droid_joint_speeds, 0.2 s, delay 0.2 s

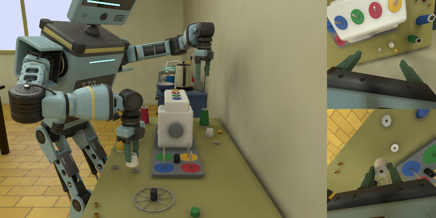R joints 96 47 -81 106 -105 88 -123, 483 -233 98, 0 0 -100, -2 100 0, 38. L joints 126 40 -82 84 -83 105 -134, 558 251 336, 0 0 -100, 0 100 0, 110. Torso joints 415. Base. Camera 1002 -937 517, -47 84 -27, 87 49 0

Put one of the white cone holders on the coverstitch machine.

[0.16, -0.57, 0.04, -0.25, 0.09, 0.17, 0.11, 1.00, 0.00, 0.00, 0.00, 0.00, 0.00, 0.00, 0.00, 0.00, 0.000, 0.000, 0.000, 0.00]
